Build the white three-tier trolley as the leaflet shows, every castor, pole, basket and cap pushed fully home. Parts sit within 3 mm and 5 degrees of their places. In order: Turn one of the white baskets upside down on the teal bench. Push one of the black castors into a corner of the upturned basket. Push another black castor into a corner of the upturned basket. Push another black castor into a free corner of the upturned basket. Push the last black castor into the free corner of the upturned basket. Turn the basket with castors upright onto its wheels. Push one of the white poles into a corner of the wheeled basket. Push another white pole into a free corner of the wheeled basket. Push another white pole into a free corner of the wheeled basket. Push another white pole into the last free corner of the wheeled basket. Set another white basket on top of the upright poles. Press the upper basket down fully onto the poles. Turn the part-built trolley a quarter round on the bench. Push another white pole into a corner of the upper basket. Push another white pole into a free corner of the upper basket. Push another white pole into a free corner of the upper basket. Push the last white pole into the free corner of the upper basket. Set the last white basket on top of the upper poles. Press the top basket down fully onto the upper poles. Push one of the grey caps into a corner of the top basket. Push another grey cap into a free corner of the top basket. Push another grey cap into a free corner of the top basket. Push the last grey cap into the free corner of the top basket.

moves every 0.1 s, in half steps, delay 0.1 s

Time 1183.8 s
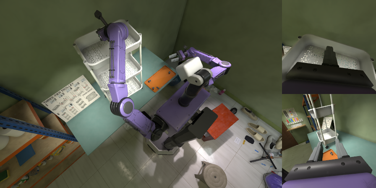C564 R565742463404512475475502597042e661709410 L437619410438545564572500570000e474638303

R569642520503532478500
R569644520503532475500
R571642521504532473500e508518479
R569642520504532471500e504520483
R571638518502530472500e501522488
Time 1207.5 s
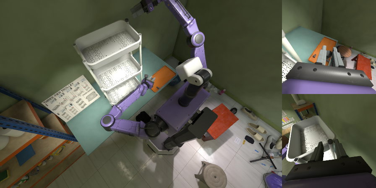C564 R482622453411540479477500597038e585648422 L520733406548541578586497449021e442705299

L468352463498484499500
L467352464498484499500
L464352465500484497500e503428443
L461352468500482497500e505436445
L459352468500482497500e509444450
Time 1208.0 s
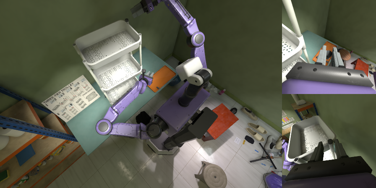C564 R482622453411540479477500597038e585648423 L515709400540542581590496457021e440689289

L456352469500482497500
L453352469500482497500
L453354469500480497500
L449354471498480499500
L446356472500478500500
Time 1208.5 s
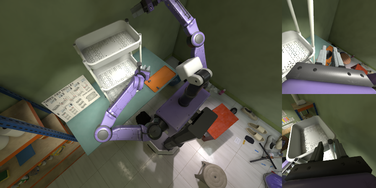C564 R482622453411540479477500597038e585648423 L506681394531541586595494468021e442679280

L442356474500478500500
L441358476500478500500
L435358478500476500500
L432360482500476500500
L427362483502474501500
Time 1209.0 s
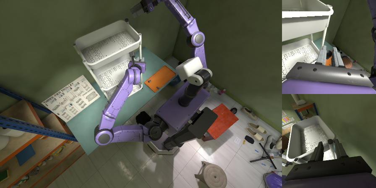C564 R482622453411540479477500597038e585648423 L494652389517542589598494483021e446669277

L423364485502474501500
L416366487502472501500
L411370491502472501500
L403376495500472503500
L395382499500470503500
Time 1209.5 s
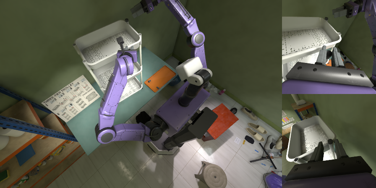C564 R482622453411540479477500597038e585648423 L479627386502541591600495500021e451659278

L386390505500470503500
L377398511500468503500
L370414518500468503500
L362432525501468506500
L354456534501468506500
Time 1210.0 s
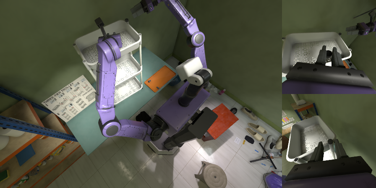C564 R482622453411540479477500597038e585648423 L457607388485542589598496519021e458649284

L350476539501468506500
L348504545501466506500
L352528550499468504500
L361552551499470504500
L373566552499474504500
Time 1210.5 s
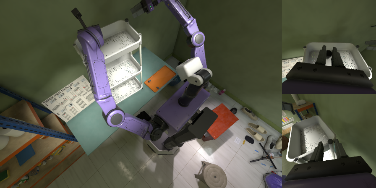C564 R482622453411540479477500597038e585648423 L433604395468542585593498536021e463645295

L391574548
L410574541500488503500
L434562532
L456546520
L478526511
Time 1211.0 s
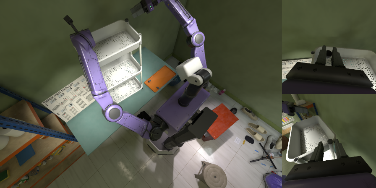C564 R481622453411540479477500597038e585648423 L412617404457541580588500547021e459650301

hold
hold
hold
hold
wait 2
L485502497
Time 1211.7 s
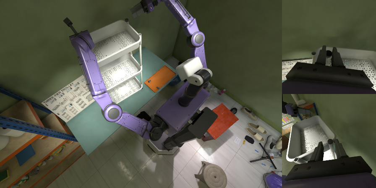C564 R482622453411540479477500597038e585648423 L410620405457541580588500547021e458652302

L469506495
L445510491
L429514489
L429514489
L440514492
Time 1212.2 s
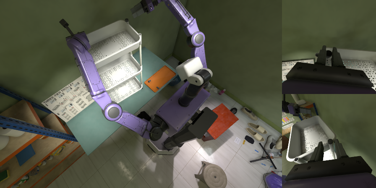C564 R482622453411540479477500597038e585648423 L404621404457541580588500547021e458653304

L459510493
L475508494
L490508498
L496514499
L498516499
